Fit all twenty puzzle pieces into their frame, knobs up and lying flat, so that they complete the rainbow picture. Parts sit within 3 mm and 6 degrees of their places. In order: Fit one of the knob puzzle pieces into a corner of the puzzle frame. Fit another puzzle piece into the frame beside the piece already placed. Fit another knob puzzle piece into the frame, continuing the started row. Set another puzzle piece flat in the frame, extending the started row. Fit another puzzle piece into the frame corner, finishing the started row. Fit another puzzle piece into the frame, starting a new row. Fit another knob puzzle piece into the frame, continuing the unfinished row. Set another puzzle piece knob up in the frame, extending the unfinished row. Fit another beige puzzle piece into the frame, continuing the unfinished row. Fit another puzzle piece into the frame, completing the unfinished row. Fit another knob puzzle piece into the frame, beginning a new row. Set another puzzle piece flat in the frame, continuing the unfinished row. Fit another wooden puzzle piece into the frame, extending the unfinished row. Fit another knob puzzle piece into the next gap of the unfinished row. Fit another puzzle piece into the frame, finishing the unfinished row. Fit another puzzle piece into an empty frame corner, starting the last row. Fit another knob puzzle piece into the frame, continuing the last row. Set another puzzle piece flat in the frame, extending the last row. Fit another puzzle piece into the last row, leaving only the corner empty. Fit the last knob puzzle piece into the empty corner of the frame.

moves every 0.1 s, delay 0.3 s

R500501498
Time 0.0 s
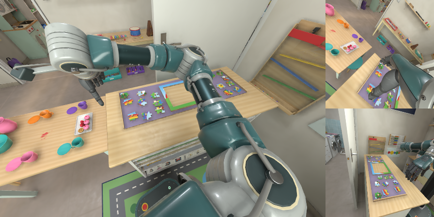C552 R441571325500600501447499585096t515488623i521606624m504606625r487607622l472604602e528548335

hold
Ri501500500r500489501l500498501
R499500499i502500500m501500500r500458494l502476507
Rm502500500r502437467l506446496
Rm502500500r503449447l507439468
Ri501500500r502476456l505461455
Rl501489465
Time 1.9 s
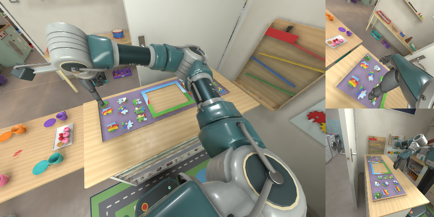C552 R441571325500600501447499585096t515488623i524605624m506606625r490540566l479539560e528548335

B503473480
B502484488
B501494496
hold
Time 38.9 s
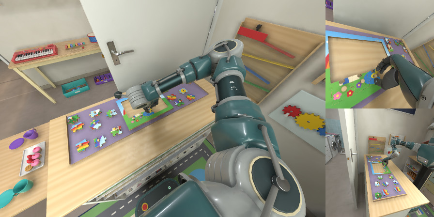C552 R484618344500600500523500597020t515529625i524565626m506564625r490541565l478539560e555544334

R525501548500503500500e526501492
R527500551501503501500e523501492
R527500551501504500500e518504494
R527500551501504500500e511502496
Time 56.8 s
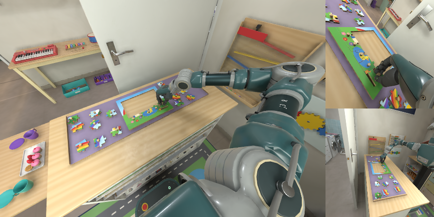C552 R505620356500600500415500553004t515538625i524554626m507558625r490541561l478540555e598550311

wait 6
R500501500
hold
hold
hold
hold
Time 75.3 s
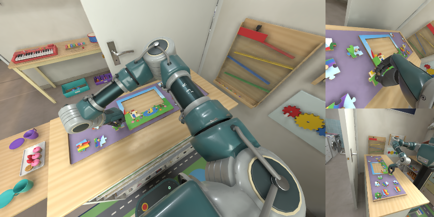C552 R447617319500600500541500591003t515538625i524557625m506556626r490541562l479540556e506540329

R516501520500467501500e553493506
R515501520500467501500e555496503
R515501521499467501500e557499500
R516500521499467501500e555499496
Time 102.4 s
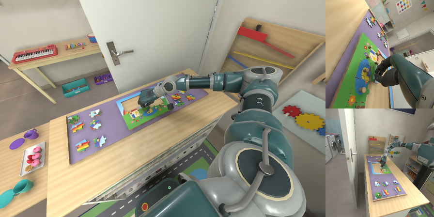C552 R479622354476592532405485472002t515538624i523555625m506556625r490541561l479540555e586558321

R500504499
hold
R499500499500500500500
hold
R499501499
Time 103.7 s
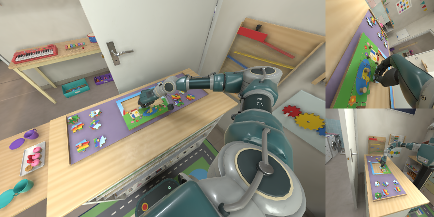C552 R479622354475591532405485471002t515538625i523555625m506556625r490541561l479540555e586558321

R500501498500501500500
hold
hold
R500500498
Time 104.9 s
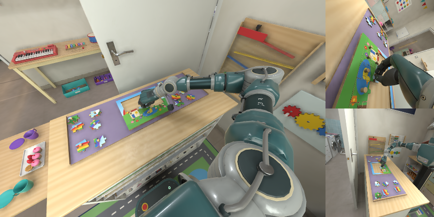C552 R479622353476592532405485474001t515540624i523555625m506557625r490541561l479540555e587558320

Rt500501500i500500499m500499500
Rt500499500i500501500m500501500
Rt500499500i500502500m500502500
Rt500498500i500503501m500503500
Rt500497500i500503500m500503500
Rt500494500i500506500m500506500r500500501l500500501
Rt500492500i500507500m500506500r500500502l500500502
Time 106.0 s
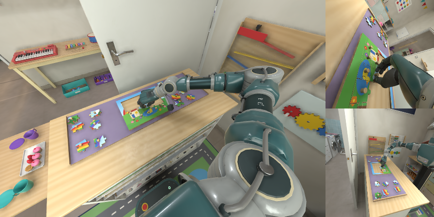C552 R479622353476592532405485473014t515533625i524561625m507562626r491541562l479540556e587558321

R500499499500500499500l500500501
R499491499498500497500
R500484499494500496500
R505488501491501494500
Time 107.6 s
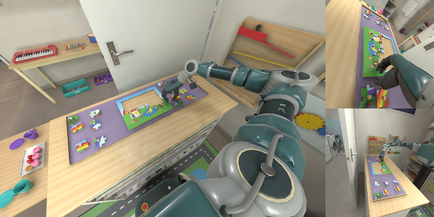C552 R519618362500600500400500498020t515529625i524564626m507564626r491540565l478539559e598555311

R511506501500502500500
R505505500
R501502499
hold
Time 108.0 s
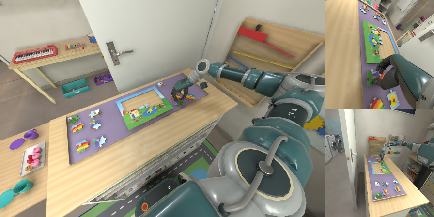C552 R531619364501600499400501505020t515529625i524564626m507564626r491540565l478539559e604554304

R499500498
hold
hold
R499504498
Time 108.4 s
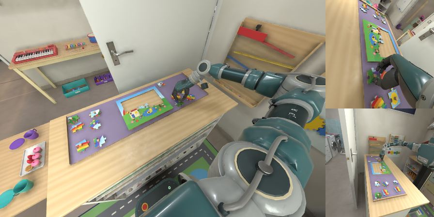C552 R531620364500600499400500505020t515529625i524564626m507564626r491540565l478539559e605554304

R499508498
R499510498
R500511499t500504500i500497500m500496500
R500509499t500507500i500495500m500494500
R499506498i500494500m500494500
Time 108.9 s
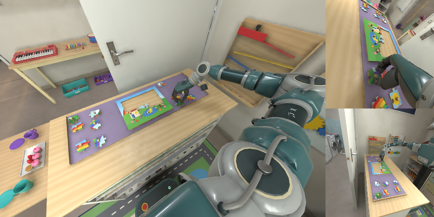C552 R531622364501600499400501505020t515529625i524564626m507564626r491540565l478539559e604554304

Rt500506500i500494500m500494500
R500501499t500506500i500494500m500494500
Rt500501499i500494499m500494499
R500501499i500494500m500499499
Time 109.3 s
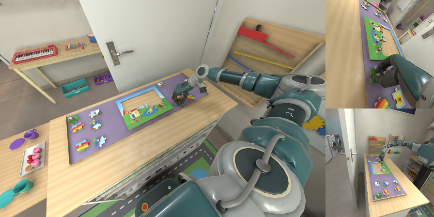C552 R531625364500600499400501505008t515535625i524558626m507558626r491540565l478539559e604555305

Rt500509497i499498499m499497498
Rt500511498i499500499r499501498l501500498
R500499499r500500497
R499493499t500508498r500500497l501500497
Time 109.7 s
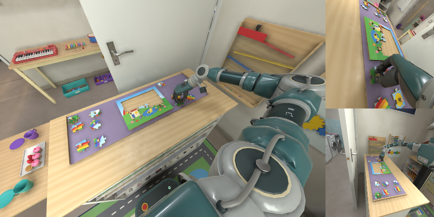C552 R531625364500600499400500505005t515535625i524553626m507556626r491540565l478539559e604555305

R498485499i499497499r500500497l500501498
R493482498
R486484497
R473489497500499500500
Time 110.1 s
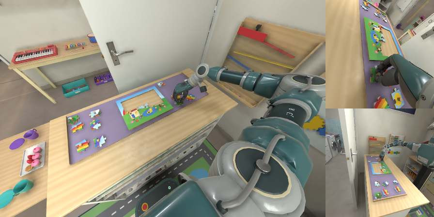C552 R531622364500600500400500506003t515538625i524556625m506557626r490540562l479539556e604555304

R463494496
R455498495500498499500e481497522
R451499494e477496524
R449500494501498500500e473497525
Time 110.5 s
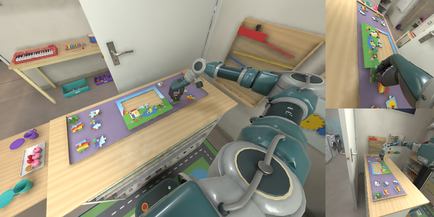C552 R523617364500600499400500505003t515538625i523555625m506557626r490540561l479540556e602555306

R451501494
R458500495
R467501496500499500500
R478504497
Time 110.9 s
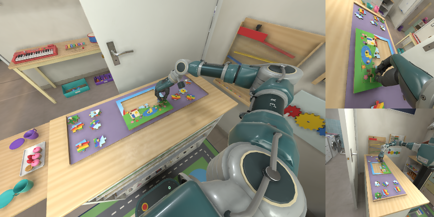C552 R499617361501600500400501502003t515538625i523555625m506557626r490540561l479540556e589554319

R488507498
R495509498
R499509498
R500506499
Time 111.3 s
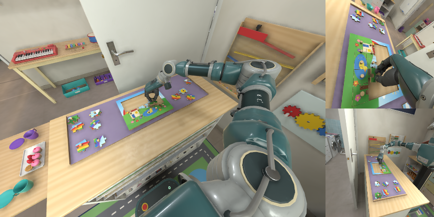C552 R489618361501600499400501501003t515538625i523555625m506557626r490540561l479540556e582554324

R500502499t499506498i500497499m500496498r500501499l500500499
hold
hold
hold
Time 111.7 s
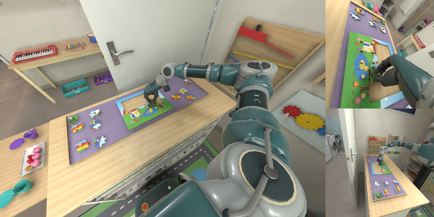C552 R488621361501600499400501501003t515538625i523555625m506557626r490540561l479540556e581555324

hold
hold
R500501498501498500500
R501501497502495500500
R501501497502495500500
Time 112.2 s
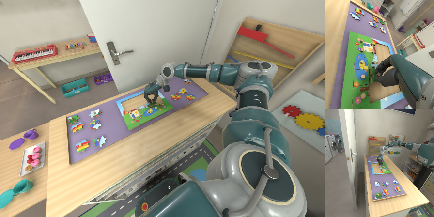C552 R488621360501600500400501501003t515538625i524555625m506557626r490541560l478540555e582555324

R500502498
R500503498
hold
R500502499
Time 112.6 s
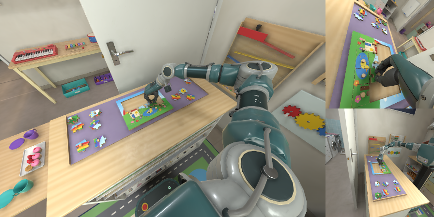C552 R489621360501600502400501496003t515538625i524555625m506557626r490541560l478540555e582556324

R500503499
R499504499
R499504499
R500504499
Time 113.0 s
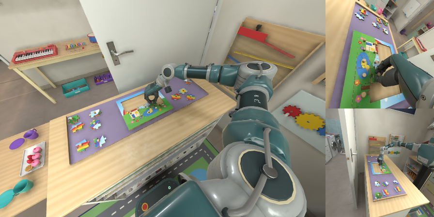C552 R489622360501600502400501495003t515538625i524555625m506557626r490541560l478540555e582556324

R501503499500501500500
hold
R500501498
hold
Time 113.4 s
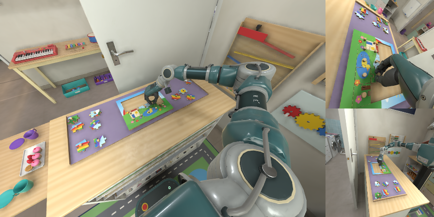C552 R489623360501600502400501495003t515538625i524555625m506557626r490541560l478540555e581556324

hold
Rt500504499m500497499
Rt500502500i500499500m500499500
Rt500499500i500501500m500501500
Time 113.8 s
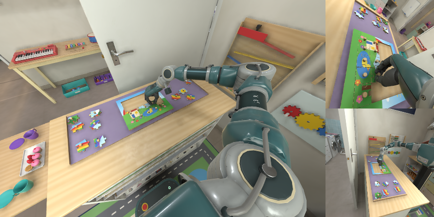C552 R489624360501600502400501496003t515538625i524555625m506557626r490541560l478540555e582557324

Rt500499500i500502500m500502500
Rt500498500i500502500m500502500
Rt500497500i500503500m500503500
Rt500493500i500505500m500506500r500500501l500500501
Rt500492499i500507500m500507499r500500502l500500502
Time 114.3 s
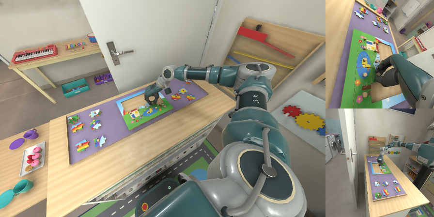C552 R489624360501600502400501496006t515536625i524556625m506558626r490541560l478540555e582557324

Rt500495500m500504500
Rt500498500m500501500r500500502l500500502
R500499499m500499500r500500502
R500491499499500500500t500501500l500500502
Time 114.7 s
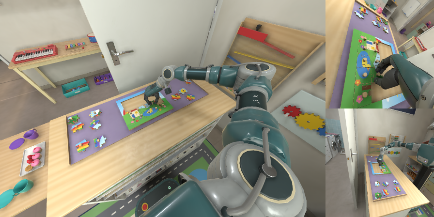C552 R489624360501600502400501496019t515530625i524562625m506565625r490541562l478540556e582557324

R498484499i499500500r500500502
R492485497499500501500
R483491495
R470497491500501500500r500499501l501499501e481494511
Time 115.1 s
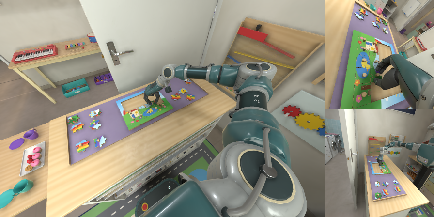C552 R489620360501600501400501496020t515529625i524564626m506564625r490541564l478540558e582556324

R457499488
R448500486500501499500
R444501485500502499500
R442501485
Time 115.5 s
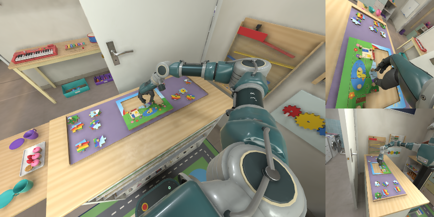C552 R476617357500600500400500497020t515529625i523564626m506564625r490540566l479539559e574553328

R441500484501502501500e450496512
R442500484e448494509
R442500484501501500500
R442501484501502500500
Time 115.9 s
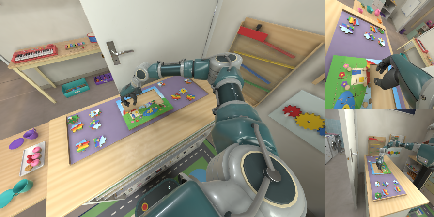C552 R455618352501600499400501499020t515529625i523564626m506564625r490540566l479539560e559554333

R441500485
R441500485e444500494
R441500484500502500500
R441500484
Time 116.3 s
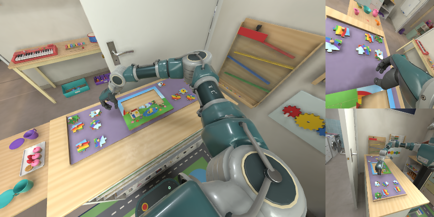C552 R426618344501600500400501501020t515529625i523564626m506564625r490540566l479539560e529553335

R442500484501502501500
R442500485e443506473
R443499486501501501500e442507466
R450500487501501501500e448515464
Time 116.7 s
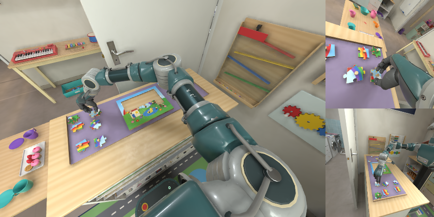C552 R403617339501600499400501503020t515529625i523564626m506564625r490540566l479539560e511554331

R461502489e457516465
R476504494
R487504497501501501500
R496504498
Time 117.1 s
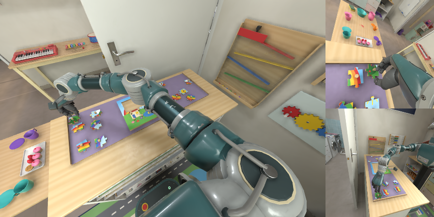C552 R379618333501600499400501505020t515529625i523564626m506564625r490540566l479539560e483560314

hold
hold
hold
hold
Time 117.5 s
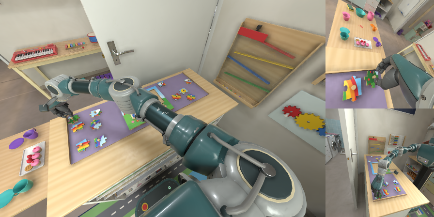C552 R375619332500600500400500506020t515529625i523564626m506564625r490540566l479539560e478561309

hold
hold
R502501499
R503501499
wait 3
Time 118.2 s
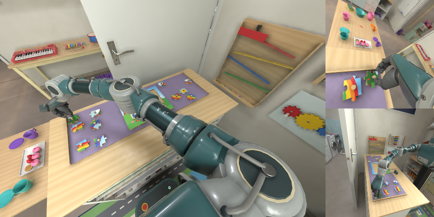C552 R376619332500600500400500506020t515529625i523564626m506564625r490540566l479539560e478561310

R503503498
R505507498
R504512499
R502513499t500504500i500497500m500497500
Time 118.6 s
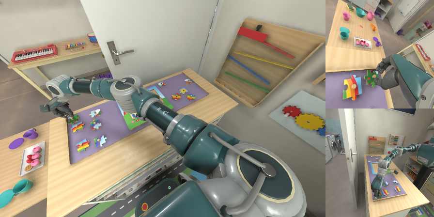C552 R376619332500600500400500506020t515529625i523564626m506564625r490540566l479539560e479561311

R500511498t500506500i500495500m500495500
R500507498t500506500i500495500m500495500
Rt500506500i500494500m500495500
Rt500506500i500494500m500495500
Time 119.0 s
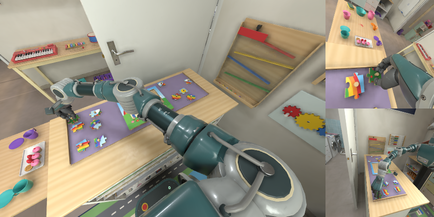C552 R377624332500600500400500506017t515531625i523563626m506563625r490540566l479539560e480563311

Rt500506500i500494500m500495500
Rt500502499i500498499m500499499
Rt501506497i499497498m500498498r500500499l500500499
Rr500500497l500500498
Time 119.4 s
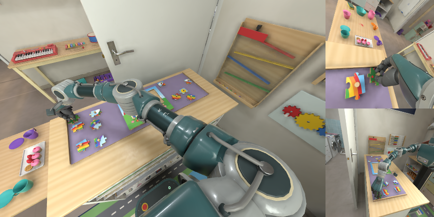C552 R377625332500600500400500506005t515537625i524557626m506557626r490540566l479539560e479564310

R501499499t501506498m500498499l500500497
R501493499r500500497
R502485499
R509482501500502500500r500501498l500501498
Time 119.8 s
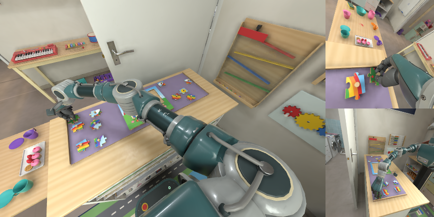C552 R377625332500600500400500506004t515538624i524557625m506557625r490540564l479539558e479564310

R518484503500505499500
R531489508500510499500e533489528
R542494510500514500500
R551498513500517500500
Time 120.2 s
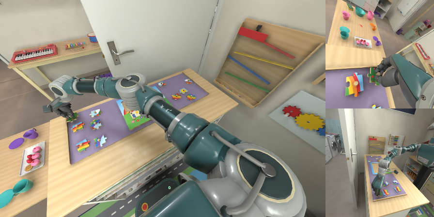C552 R379619332500600500400500508004t515538624i524557625m506557625r490541561l478540556e482561313

R556500514499519499500
R557501514499519499500
R557501514500519499500
R556501514500520499500e546491512
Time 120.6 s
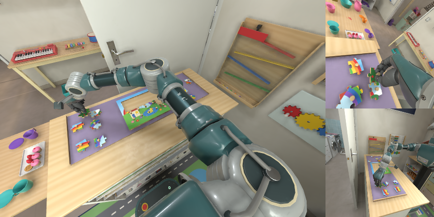C552 R398616338500600500404500530004t515538624i524557625m506557625r490541561l478540555e500555327

R556501515500520499500e546492509
R556502515500519499500e545494505
R556502514499519499500e545497503
R556502514499519499500e544497500
